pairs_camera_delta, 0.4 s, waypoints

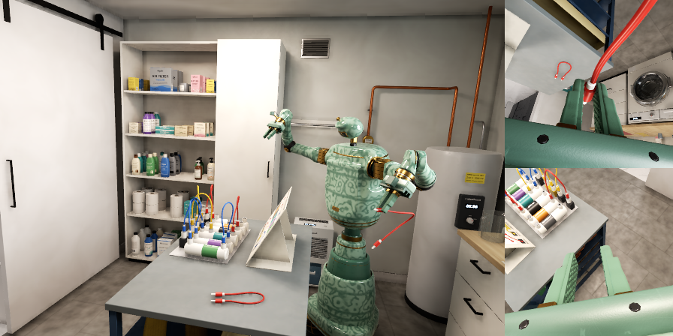R 94 -201 2066, -63 71 -31, -64 -23 74, 28. L 464 144 1147, -58 81 -7, 35 17 -92, 13. Base. Camera 642, 4 -98 -17

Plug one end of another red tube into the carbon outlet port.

R: position x=+0 y=+0 z=-2 rotation rx=+0.1 ry=+0.0 rz=+0.0 | L: position x=+0 y=+1 z=-1 rotation rx=+0.1 ry=+0.0 rz=-0.1 grip=-13 | base forward=+7 left=-84 turn_left=+14.7
